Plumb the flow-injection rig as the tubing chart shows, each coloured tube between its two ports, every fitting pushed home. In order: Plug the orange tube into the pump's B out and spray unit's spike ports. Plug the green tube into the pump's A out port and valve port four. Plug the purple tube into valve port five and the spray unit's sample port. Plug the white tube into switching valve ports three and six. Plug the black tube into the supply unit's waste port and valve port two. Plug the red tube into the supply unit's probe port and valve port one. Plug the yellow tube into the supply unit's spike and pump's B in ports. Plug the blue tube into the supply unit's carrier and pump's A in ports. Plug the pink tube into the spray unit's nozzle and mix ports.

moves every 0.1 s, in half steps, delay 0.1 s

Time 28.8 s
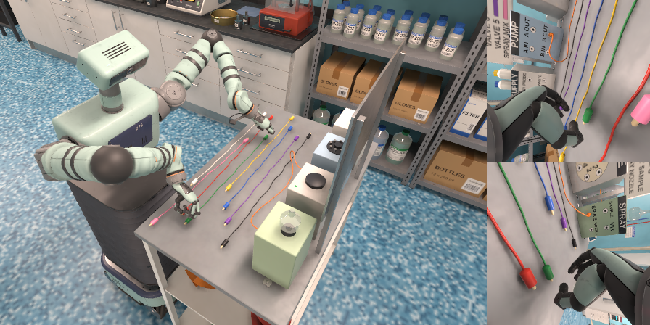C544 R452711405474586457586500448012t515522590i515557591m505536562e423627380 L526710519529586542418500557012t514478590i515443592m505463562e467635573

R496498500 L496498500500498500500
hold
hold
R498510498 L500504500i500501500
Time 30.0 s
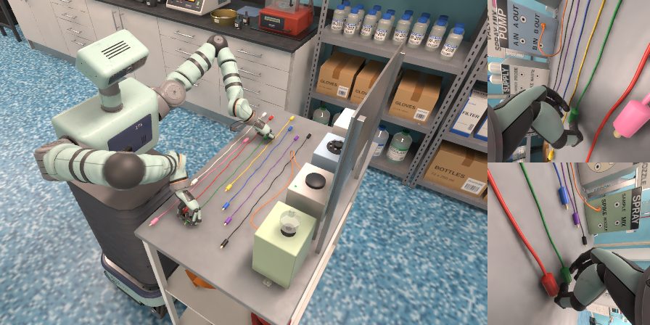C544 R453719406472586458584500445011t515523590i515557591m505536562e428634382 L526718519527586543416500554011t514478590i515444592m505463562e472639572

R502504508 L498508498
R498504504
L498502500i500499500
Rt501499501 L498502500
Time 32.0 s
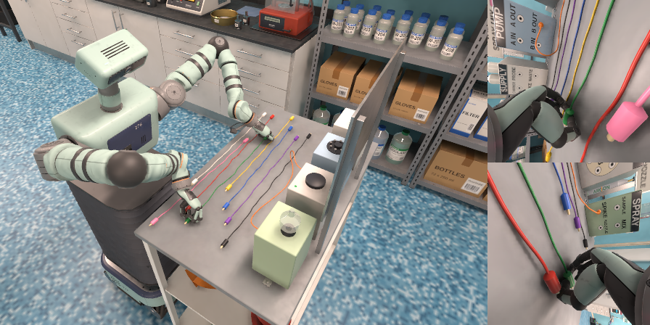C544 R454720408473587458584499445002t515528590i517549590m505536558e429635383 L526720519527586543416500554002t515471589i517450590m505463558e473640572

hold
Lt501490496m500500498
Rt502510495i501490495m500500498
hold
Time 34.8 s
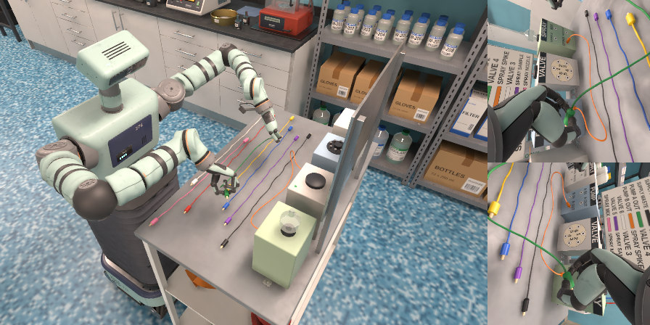C544 R487685407509587452598501520003t514528590i515549591m505538552e416639363 L532686476547588512479499598002t515472590i516451591m505462553e484645563

R496498500t500505497 Lt500496498
hold
hold
B501507500
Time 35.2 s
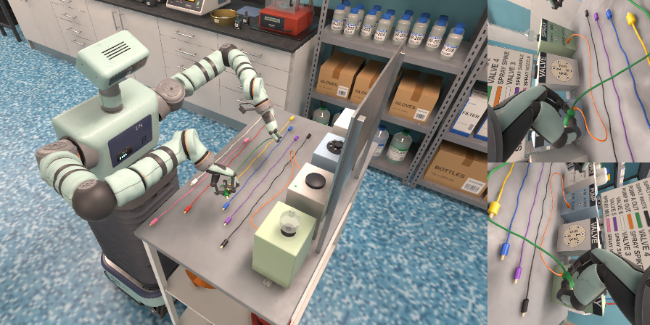C544 R487685407510587452598500520003t514528591i515549591m505538552e415639363 L532686476547588511479499598003t515473590i515451591m505462553e484645563

B501521500
B502536499
B503545499
B502546500
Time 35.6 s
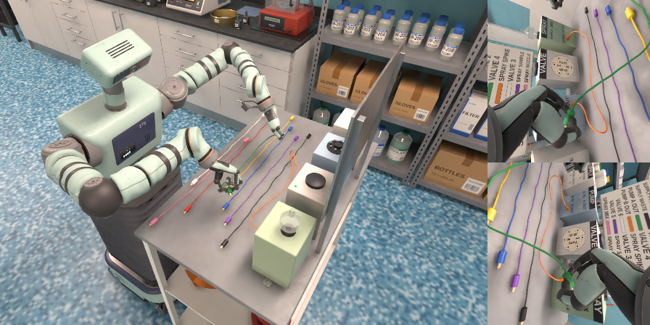C544 R491685412510588453598500520003t514528590i515549591m505538552e421639370 L536685481547587512479498598003t515473590i515451591m505462553e489645570

B502539500
R490496492502500500500 B502526500
hold
hold
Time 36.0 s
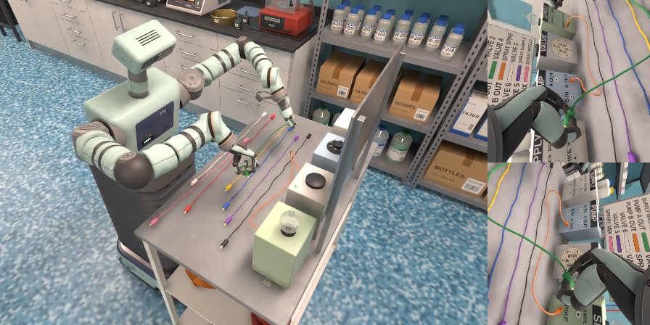C544 R503685429509587452598501520003t514528590i515549591m505538552e430639383 L549686498547588511479499598003t515473590i515451591m505462553e500645584

hold
hold
hold
hold
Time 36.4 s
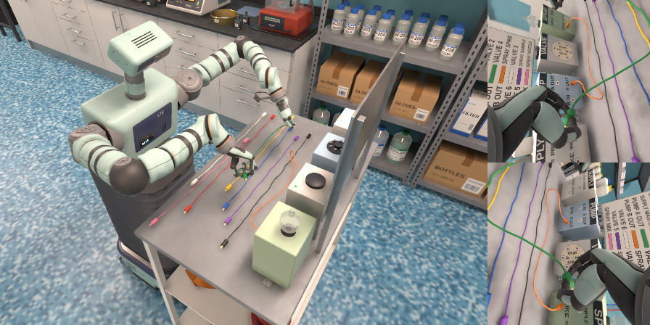C544 R502685426509588453598500520003t514528590i515549591m505538552e430639383 L547685495547587512479498598003t515473590i515451591m505462553e500645584

hold
hold
hold
hold
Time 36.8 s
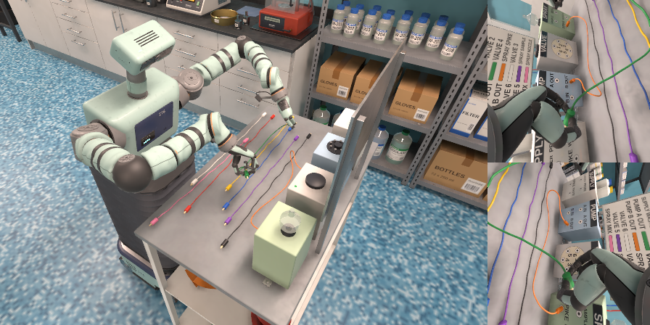C544 R502685427509588453598501520003t514528590i515549591m505538552e430639384 L548686497547588511479499598003t515473590i515451591m505462553e500645584

hold
R504502502500496500500 L498498496500504500500
R508508502500490500500 L496500486500510500500
R512514500500482500500 L495500472500518500500
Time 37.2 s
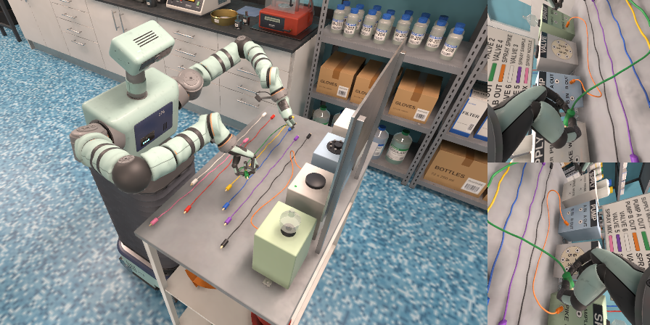C544 R503686427510588453597501523003t514528590i515549591m505538552e431641383 L548686496547588510481499598003t515473590i515451591m505462553e500645583

R518520499502476500500 L495500462500524500500
R524526499502472498500 L495502456500528500500
R528530501502468498500i501494497 L496504452500532502500
R528530501500466500500t501507497i502493496 L494504452498534502500t499494498i501505497
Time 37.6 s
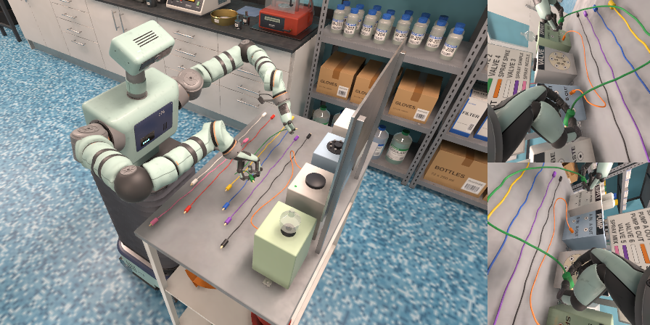C544 R508691428518588456592501538003t514528590i515549591m505538552e431647381 L547687488548588503497498600003t515473590i515451591m505462553e504648580

R526530501500466500500t501508497i502492496 L494504452498534500500t499493497i501506497
R526530503502466500500t501510496i502491495 L494504452500534500500t500492496i502507496
R528530501502466500500t501511495i501490494 L494502450500532500500t501491496i502508496
R528530501502466498500t501512495i501489494 L496502450500532500500t501490495i502509495
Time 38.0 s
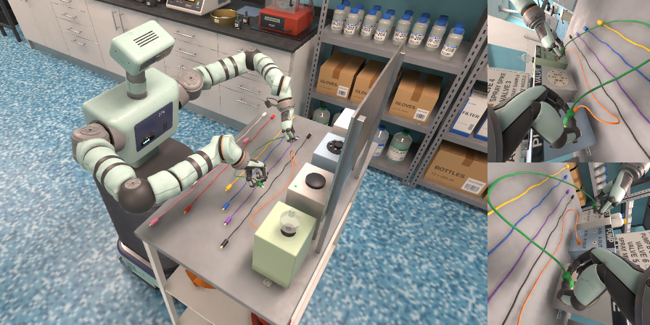C544 R515698428528588462579501561003t514528590i517548591m505538552e431656380 L547689477546588490524499597003t514472590i515451591m505462553e510654572

R528530499502466498500 L496504450500532502500t501489495
R532528497502470498500 L502506452498530500500i500510494
R534526493502476498500 L507506454498526500500
R534522485500482500500 L517508459500518500500
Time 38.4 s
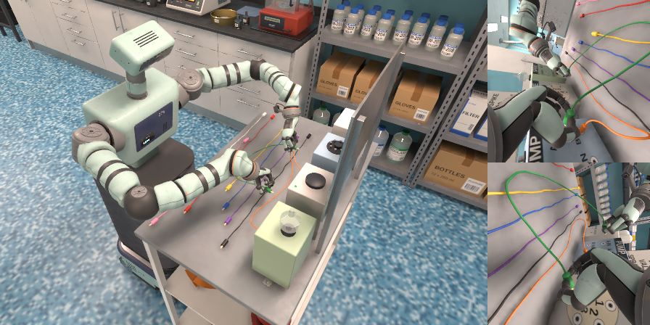C544 R523706429536589471562500579003t514528590i515549591m505538552e433663382 L547690465541589479546499589002t514472590i516451591m505462553e516660561

R537516479500490500500 L527510465500510500500
R531512481500496498500 L527508473
R523508485 L523506483
R510500490 L510500492
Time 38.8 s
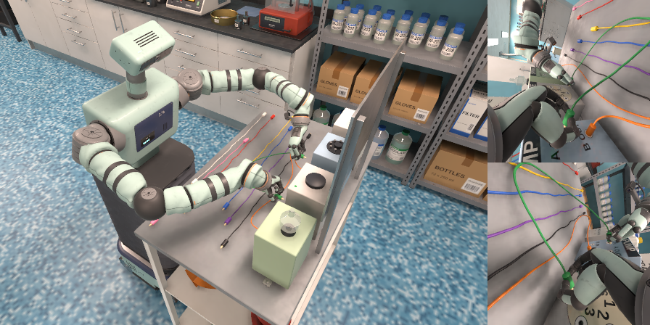C544 R531711425538589475554500584003t514528590i515549592m505538552e437668386 L552693457538589475555500584002t514472590i515451591m505462553e519664551

L500496498
Rt501507497i502492495 Lt501493497i501508496
Rt501504498i501495497 Lt501496499i501505498
hold
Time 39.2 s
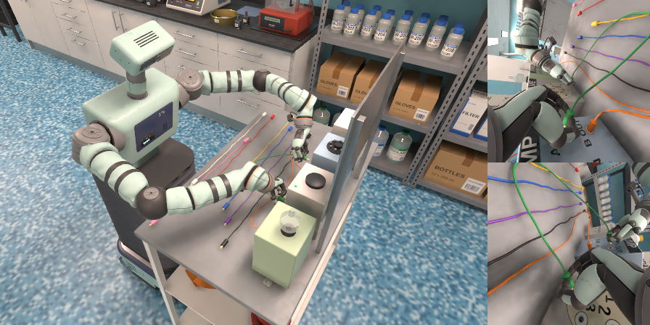C544 R533711424539589475554500584003t514528590i516549592m505538552e437669387 L554694456539589475555500584002t514472590i515451591m505462553e519665549

hold
hold
hold
hold
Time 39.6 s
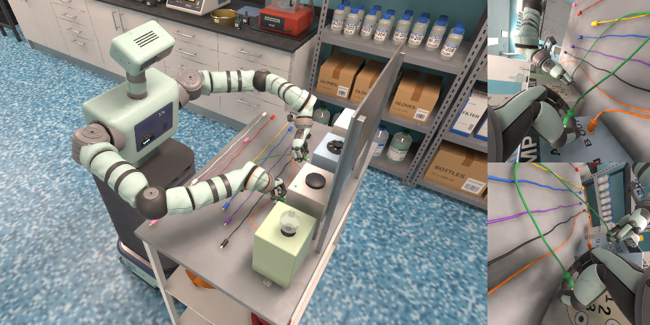C544 R533711424539589475555500584004t514527591i515548591m505538552e437669387 L554694456539589475554500584003t514473590i515451591m505462553e519665549

hold
R502496498 L502496498
R508496496500500502500 L508496496502498500500
R510496496 L510496496502498502500
R508498498502500500500 L508496496502498502500
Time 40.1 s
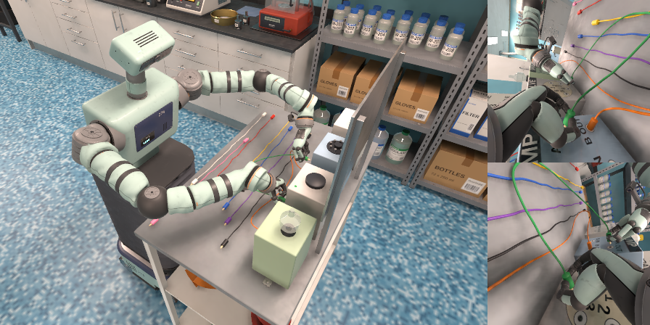C544 R534711423538589475555500584004t514527591i515548591m505538552e438669388 L555694456539589476554499584003t514473590i515451591m505462553e519665548

R506498496 L504496496
R502496496500502500500 L502496496
R502496496 L504496496
R504496496 L504496496
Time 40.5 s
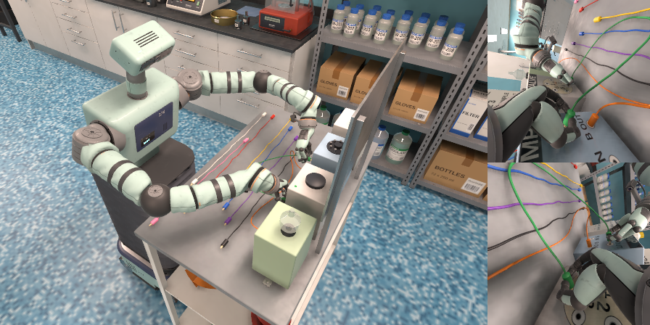C544 R537711422538589476555500584004t514527591i515548591m505538552e440669389 L557694455538590477553499585003t514473590i515451591m505462553e520665546

L502496496
Rt500506497
Rt500506498 Lt501494497
Lt501493497i501507497
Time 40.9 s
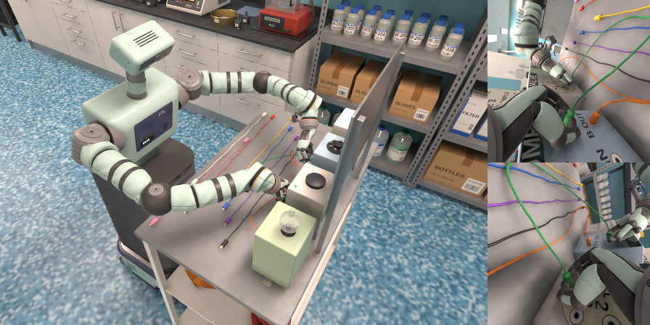C544 R537711422538589475555500583004t515527591i515548591m505538552e440669390 L558693455538590477553499585003t515473591i516451591m505462553e520665545

R498498498500498500500t500509497i501492496m500499501 Lt501490496i502509495
R498500496498490498500t501514493i503488493 L498498500498506498500t502484492i503514491m500500501
R498500496496482496500t502519489i504483489 L498500500496514496500t503479488i504518487
R500500494498478496500t502521487i504481486 L502500498498518496500t501484491i502516489m500500499
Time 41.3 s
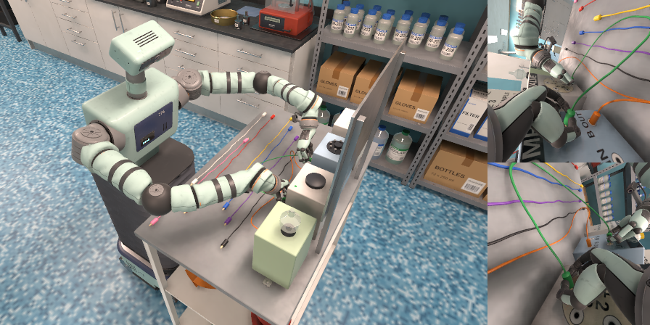C544 R537711422540589476550500586002t515528590i515549591m505537553e440671390 L558693455538589475556500583002t515471590i516451591m505462553e520666545

R502500492500478498500t502521487i505481485 L506500496500520498500t501489495i502512493
R504500490500482500500 L508498496500518500500t501487493i503514491
R506498488500488500500 L510498494500512500500t501484491i503516489
R506498488500492500500 L510498494500508500500t501482490i503517488
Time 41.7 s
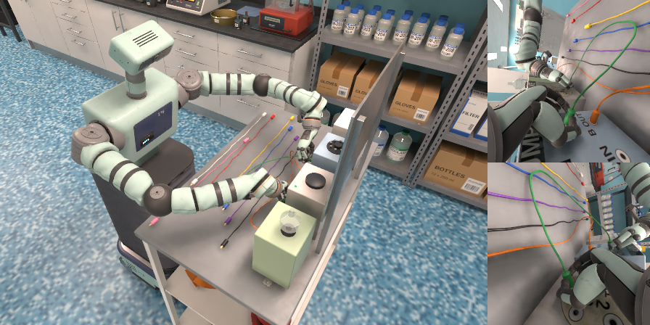C544 R538711421544588482538500592002t516529590i515549591m505537553e441673392 L559694454536588469566499575002t516471590i517451591m505462552e520667542

R506498490500494500500 L508498494502506500500t501481489i504519486
R508498490500504502500 L510498492502498500500t501480488i505520485
R512498492502514502500 L510498490502488502500
R510498492502512502500
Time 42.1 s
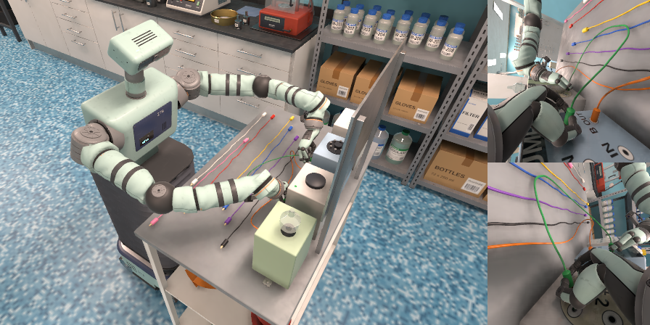C544 R538711421544588483535501594001t517529590i515549591m505537553e442673394 L560693454534588468569499572001t517470590i515451591m505462552e520667539

L508500492500496502500
hold
hold
R498498496 L500496500
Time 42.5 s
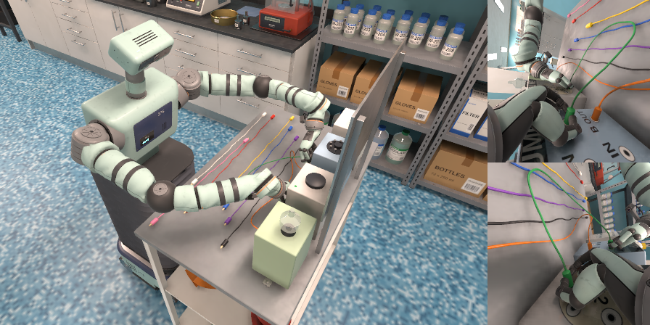C544 R540711421542589481540500592001t518529590i515549591m505537553e443672394 L561694453535589470566500575001t518470590i515451591m505462552e521667538

R496496500t499515492i504484490 L498496500t499485491i504516489
Rt499505498i501494497 L496496500t499495498i501506497
Rt500499500i500501500 Lt500501500i500499500
Rt500499500 L498496500t500501500
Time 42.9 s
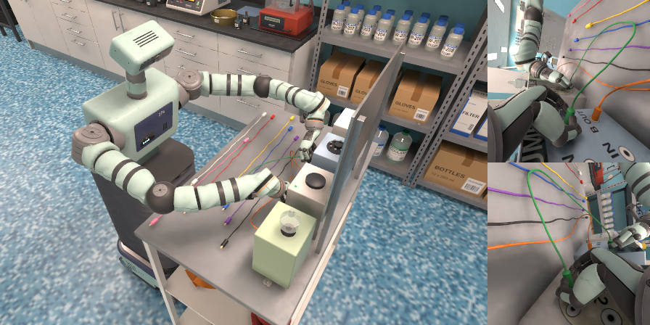C544 R539711421542589481540500592002t517529590i515549591m505537553e442672393 L560693453535589470566500575002t517471590i515451591m505462552e521667540

R498498498t500498500i500502500 Lt501502500i500498500
Rt500498500i500502500 Lt500502500i500498500
Rt500496500i500503500 Lt500504500i500497499
Rt500496500i499503500 Li499497500
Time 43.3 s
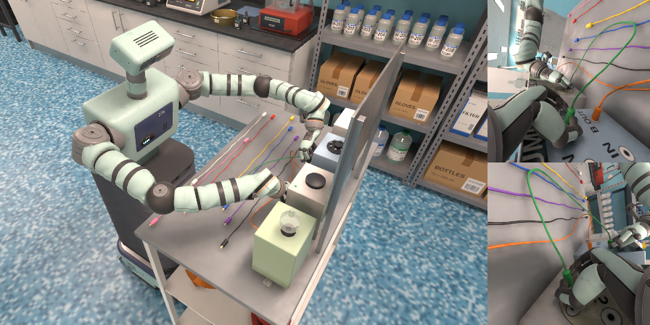C544 R540711421542589481540500592005t518527590i515551591m505537553e442672393 L561693453534589470566500575005t518473590i515449592m505462552e521667539

Rt499498500m500500502 Lt499502500i499497500m500501502
Rt498499500i499502500m500500505 Lt498501500m500501506
R494494502t498498500i500503500 L494494500t497502500i499497500m500502506
R488482506t498498500m500500505 L490482506i500498500m500501506e500486504
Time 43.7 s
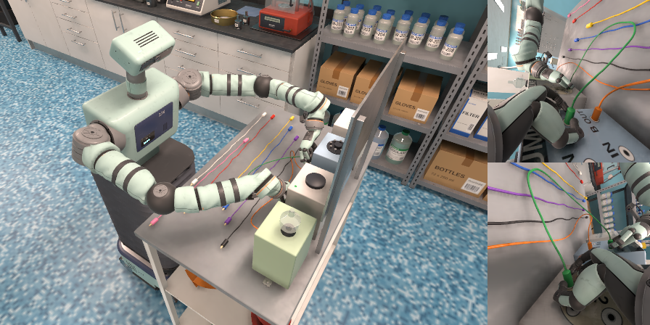C544 R540711421542589481540500592009t517524590i515554591m505537555e442672393 L561693453534589470566500575009t517476590i515445591m505463554e520667540

R480468509m500500504 L482470511i500498500m500500505
R470456513500506500500m500499504e487470478 L473468517500494498500m500499504
R461450517500514500500 L471472525500488498500
R451444518500522500500t499500500 L465478537500480500500
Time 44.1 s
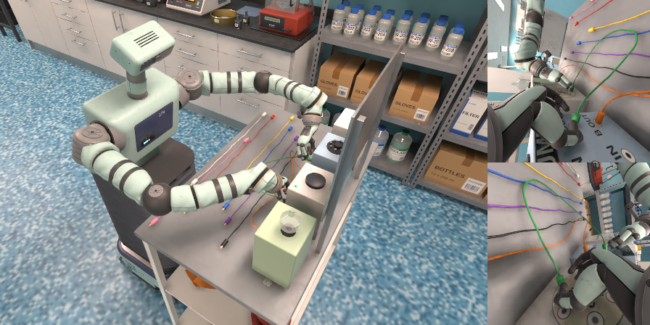C544 R536706422542589480542501591012t515522590i515557591m505537561e440668389 L558689456536589471564499577012t515478590i514443591m505464561e520663545

R445438518500530500500m500500501 L463484543500472500500
R441438518500534500500 L462488549500468500500
R440444514500536500500 L464490551500466500500
R446460504500536500500 L476494551500464500500
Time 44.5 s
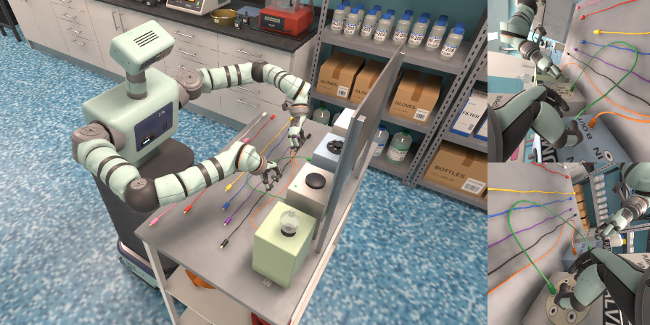C544 R525693426537588471561500580012t514522590i515557591m505536562e433655382 L550686465542588479547499588012t515478590i514443592m505463562e516658559

R454478495498536502500 L488498550500464500500
R460492487498536502500 L498504548502464500500
R463500481500538500500 L506506548502464500500
R465504481500538500500 L508504548500466498500
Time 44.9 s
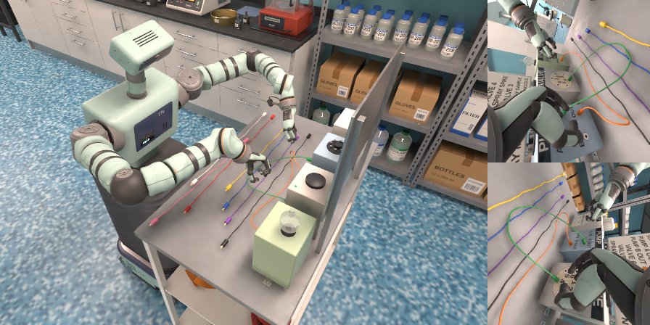C544 R513688425526588460582501557012t514522590i515557591m505536562e428645379 L548686478547588493517498599012t515478590i514443592m505463562e509652573

R465502481498536500500 L508504548500466498500
R465502481498536500500 L508506548500464498500
R467504481500536500500 L509504546500464498500
R467504481500536502500 L509504544502464498500
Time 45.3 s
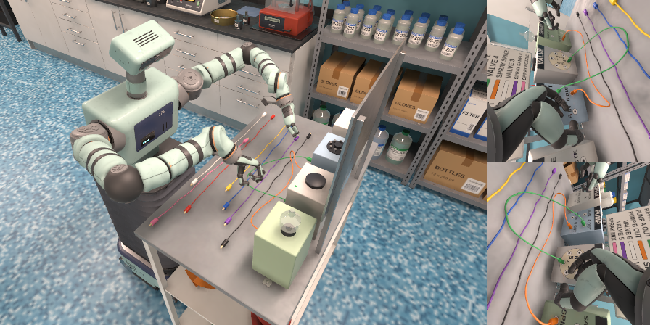C544 R506689421516588454594501535012t514522590i515557591m505536562e426642379 L550688488548588504493499600012t515478590i514443592m505463562e505649579

R467504481498538502500 L509506546502464500500
R467504479498538500500 L511504546500464498500
R465502481498536500500 L511504546500464498500
R465502481498536500500 L508506548500464498500
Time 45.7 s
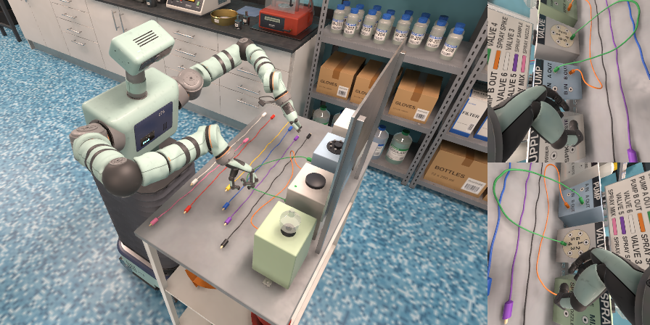C544 R498691415501587451600501503012t514522590i515557591m505536562e426636381 L554690501545587519463499593012t515478590i514443592m505463562e500646583

R465504479498538500500 L508506548502464498500
R467512479500538500500 L511512544502464498500
R471522481500536500500 L511522542500464498500
R477538483498536502500 L511540534500464498500
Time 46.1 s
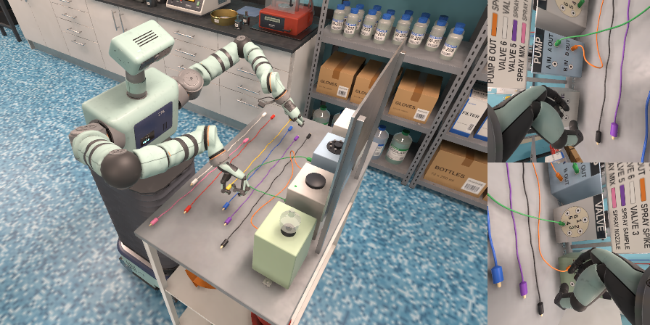C544 R491693411489587452598500478012t514522590i515557591m505536562e426633383 L556692510540587530441499581012t515478590i514443592m505463562e499645585

R483554483498534502500 L511556526502466498500
R488560486498530500500 L509558518500470498500
R492556490500526500500 L506554510500476498500
R494540494500518500500 L502540506500482500500
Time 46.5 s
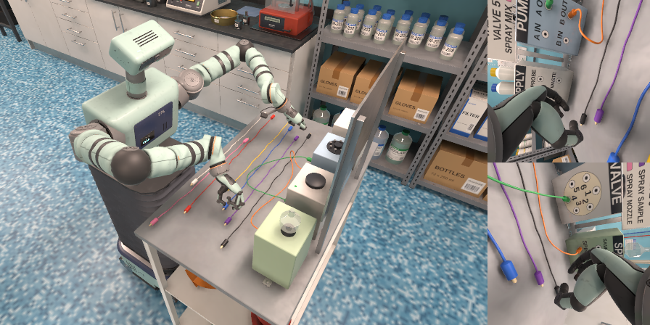C544 R487704408477586455589500454012t514522590i515557591m505536562e432635386 L558704517532586539422500563012t515478590i514443592m505463562e501650583

R494526496500512498500 L500524504500488500500
R494512498 L498510504
hold
hold
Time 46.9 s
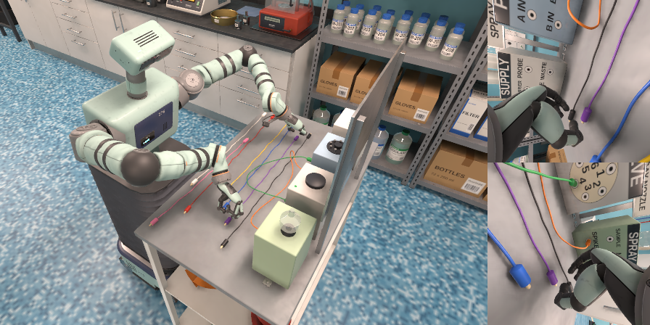C544 R487712407473587458584500445012t514522590i515557591m505536562e435638388 L559711519528586542417500555012t515478590i514443592m505463562e504654582

hold
hold
hold
R498510500 L496510498500498500500i500501500
R496524500 L496524496
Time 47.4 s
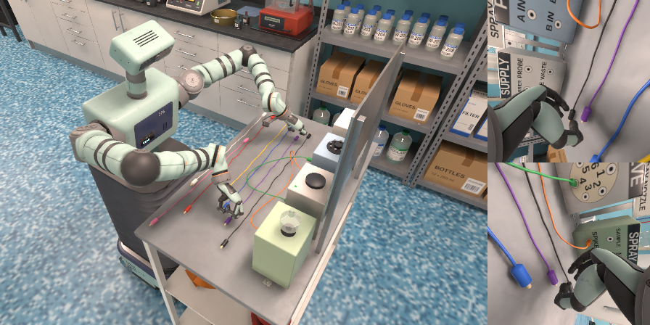C544 R487713407473587458584500445012t514522590i515557591m505536562e435639388 L559712519528586542416500555012t515478590i514443592m505463562e504654581

R496528500 L498528496500498500500
R498524500 L498526498
R498522500 L498522500500498498500e508510490
R496518500 L496518500
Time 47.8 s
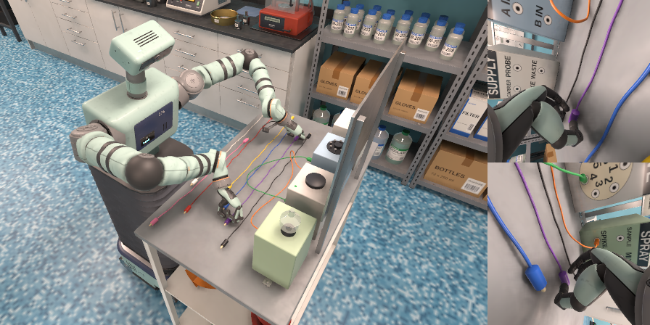C544 R487718407473587458584500445012t514522590i515557591m505536562e436642388 L559718518527586543416500554012t515478590i514443591m505463562e505657580

R496508498 L496510500500500500500
hold
R498502500t500504499i500496499m500500499 Lt500500501
Rt501508498i501492498m500500497
